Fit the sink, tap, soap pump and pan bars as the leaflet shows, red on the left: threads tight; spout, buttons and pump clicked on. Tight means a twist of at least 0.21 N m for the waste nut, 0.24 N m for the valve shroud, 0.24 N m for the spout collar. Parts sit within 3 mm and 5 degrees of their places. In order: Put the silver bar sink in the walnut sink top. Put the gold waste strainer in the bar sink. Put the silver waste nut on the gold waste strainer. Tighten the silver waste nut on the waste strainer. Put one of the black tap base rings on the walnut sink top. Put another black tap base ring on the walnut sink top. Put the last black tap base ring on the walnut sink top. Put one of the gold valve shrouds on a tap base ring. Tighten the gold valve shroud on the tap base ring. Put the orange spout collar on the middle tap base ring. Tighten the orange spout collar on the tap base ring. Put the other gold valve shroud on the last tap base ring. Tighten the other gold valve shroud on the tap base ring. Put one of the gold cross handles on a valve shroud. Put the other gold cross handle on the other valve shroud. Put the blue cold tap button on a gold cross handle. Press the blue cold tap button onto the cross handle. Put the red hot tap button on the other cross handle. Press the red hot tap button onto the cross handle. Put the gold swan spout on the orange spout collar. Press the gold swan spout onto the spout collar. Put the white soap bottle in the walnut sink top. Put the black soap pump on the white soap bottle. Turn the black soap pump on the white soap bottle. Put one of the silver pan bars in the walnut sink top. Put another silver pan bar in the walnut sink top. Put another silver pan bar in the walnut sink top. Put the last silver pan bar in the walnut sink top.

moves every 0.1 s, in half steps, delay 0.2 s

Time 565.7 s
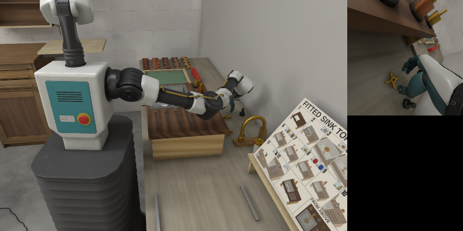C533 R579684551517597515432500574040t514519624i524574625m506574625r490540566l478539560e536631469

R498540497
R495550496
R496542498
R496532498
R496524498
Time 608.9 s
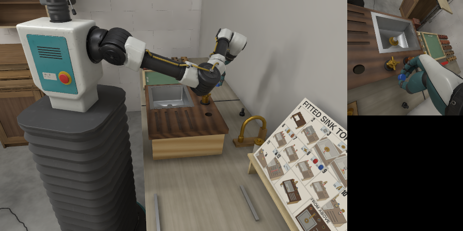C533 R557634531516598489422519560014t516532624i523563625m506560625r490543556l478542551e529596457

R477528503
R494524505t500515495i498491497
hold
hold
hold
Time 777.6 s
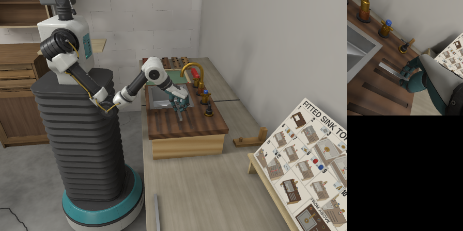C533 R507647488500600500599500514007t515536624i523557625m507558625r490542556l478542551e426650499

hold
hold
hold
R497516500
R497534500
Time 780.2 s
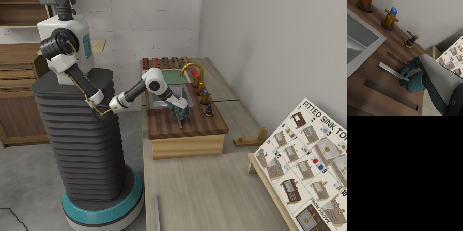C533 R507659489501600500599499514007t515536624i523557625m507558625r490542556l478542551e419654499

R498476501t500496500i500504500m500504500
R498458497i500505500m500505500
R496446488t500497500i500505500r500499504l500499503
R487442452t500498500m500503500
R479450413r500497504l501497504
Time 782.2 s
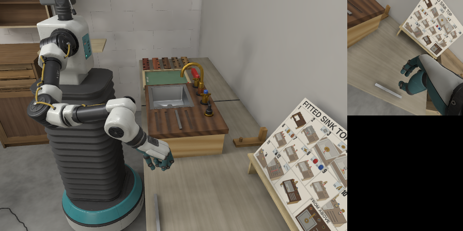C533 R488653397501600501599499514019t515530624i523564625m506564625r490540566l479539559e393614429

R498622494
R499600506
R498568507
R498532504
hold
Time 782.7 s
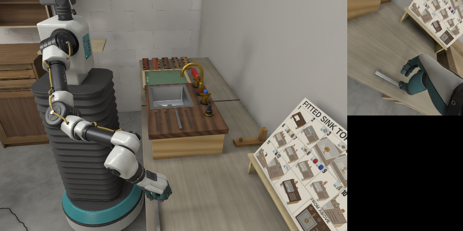C533 R487681391500600501599499514019t515530624i523564625m506564625r490540566l479539559e401624436

R498498504
hold
hold
R498518497
R498538494498502501500
R499548496
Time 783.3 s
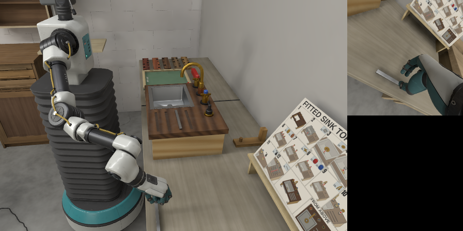C533 R487684392501600500599499514019t515530624i523564625m506564625r490540566l479539559e403626438

R499540498
R497532500
R497524502
R496510505
hold
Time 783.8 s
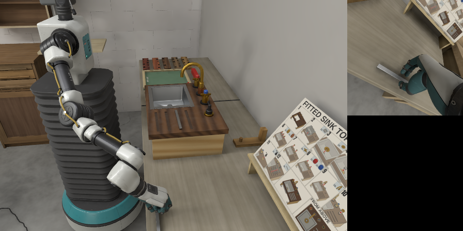C533 R487695390500600500599500513019t515530624i523564625m506564625r490540566l479539559e412626442

R496494505
hold
hold
Rt500504500i500495500m500495500
hold
Ri500495500m500495500
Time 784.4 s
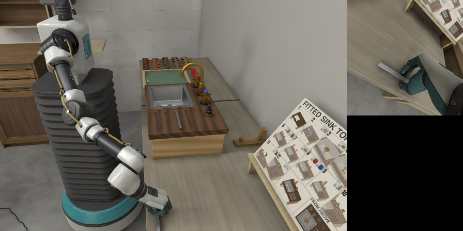C533 R487697390500600500599500513019t515530624i523564625m506564625r490540566l479539559e413626443

Rt500498500i500495500m500495500
Rt500498500i500495500m500495500
Ri500495500m500495500
Rt500505499i500498499m500499499
Rt501514497i499496498m499497498r500500497l500501498
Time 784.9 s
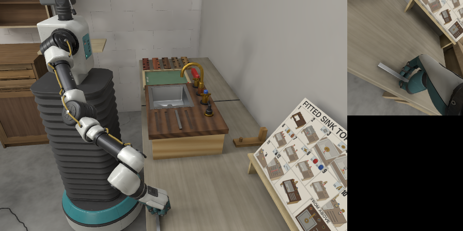C533 R487697390500600500599500513011t515531624i524557626m506557625r490540566l479539559e413626443

Rt502521493i498494496m499494496l501500497
Ri498492497m499492496r500500497l501501497
Rt502519493i498490496m500490495r500500497l501501498
Rt502518494i498489496r500500497l501500498
Rr500500497l500500498
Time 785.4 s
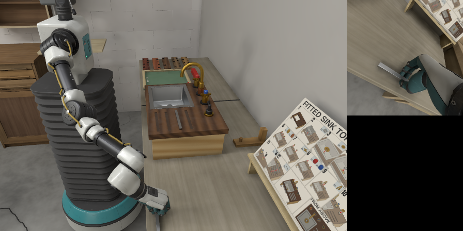C533 R487697390500600500599500513007t515534624i523556625m506556625r490540563l479539557e413626443

Rr500500497l500500498
hold
Rr500501497l500501498
hold
R496492505
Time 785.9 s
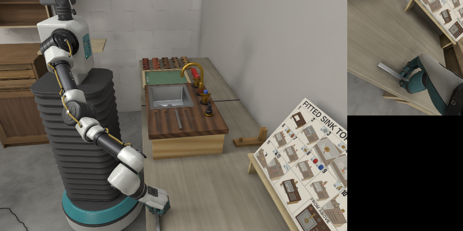C533 R487697390500600500599500513007t515534624i523556625m507556625r490540559l479540553e413626443

R495492506i499491497r499501499l500501499
R495492506
hold
Rr500501499l500500499
hold
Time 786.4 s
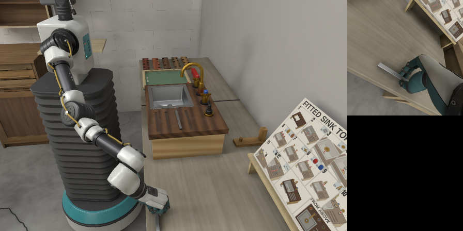C533 R487697390500600500599500513007t515534624i524556625m507556625r490542557l478542551e412626443

R496490505
R496480505
R495464504
R497442502
R497418502
R496392505
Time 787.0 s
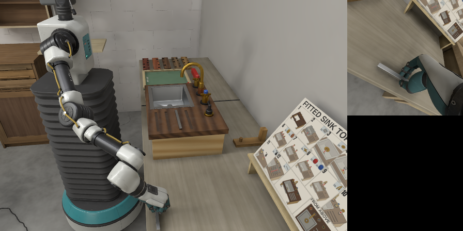C533 R487694390500600500599500513007t515534624i524556625m507556625r490543556l478542551e409627442

R496374505
R498362511
R503364520
R511378544
R522394572
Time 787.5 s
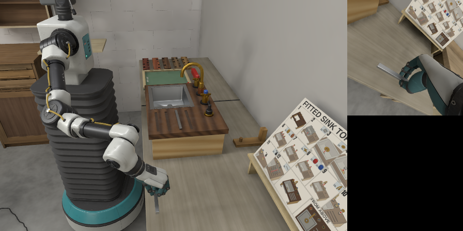C533 R487669391500600499599500513007t515534624i524556625m507556625r490543556l478542551e399620433

R530426600
R538454617
R541480624
R544490627
R542496629t502519493m498491496r500501500
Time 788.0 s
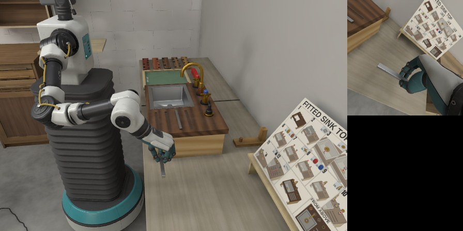C533 R492647409500600499599500513007t515534624i524555625m507556625r490543556l478542551e396617431

R542496629
R542496629
R542496629
R541496627
R541496627
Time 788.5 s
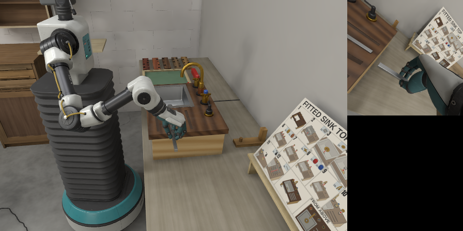C533 R503647440500600500599500513007t515534624i524556625m505556625r490543556l478542551e409635448

R542496629
R541496627501500502500
R539496628
R538500619i497490496
R528514594
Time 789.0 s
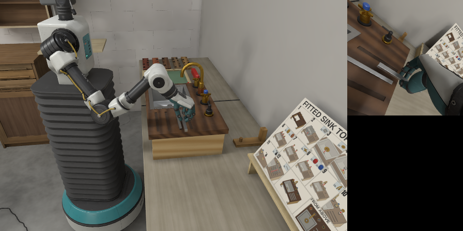C533 R513647471500600500599500513007t515534624i524556625m505556625r490543556l478542551e427645481

R519532561
R506542528
R500542510
R497526502
hold
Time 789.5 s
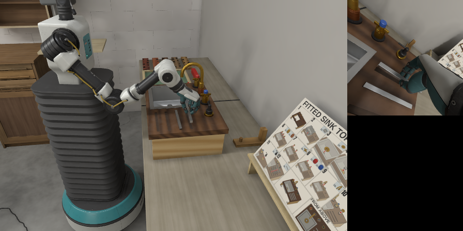C533 R520652491499600500599501513007t515534624i523556625m505556625r490543556l478542551e432646502

hold
hold
hold
Rt501519493m500492496
R499496498
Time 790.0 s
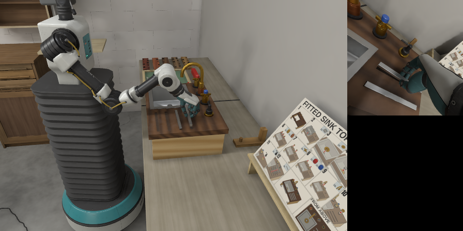C533 R520656491499600500599501513007t515534624i523556625m505556625r490543556l478542551e430647502

hold
R500496500
hold
hold
hold
R497502502499498498500
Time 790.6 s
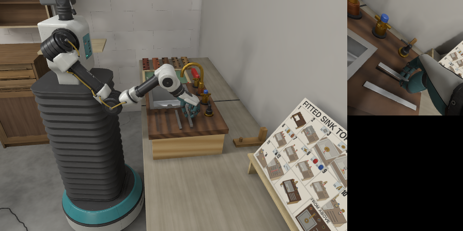C533 R520656491499600500599501513007t515534624i523556625m506556625r490543556l478542551e430647502

R494506502498496497500
R494508502
R497504502
R501502502
R501500502
R500500503
